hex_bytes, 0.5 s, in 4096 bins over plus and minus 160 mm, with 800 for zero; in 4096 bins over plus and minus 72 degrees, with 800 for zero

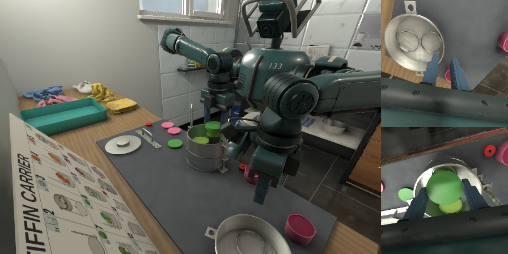R 89 288 568, -1 100 0, 67 0 -74, 62. L 152 292 266, 0 100 0, 56 0 83, 22. Base. Camera 433, 1 47 88, 100 -1 0

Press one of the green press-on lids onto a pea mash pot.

80080080080080080085D7D87E795B7FA8016F8CD0800800800
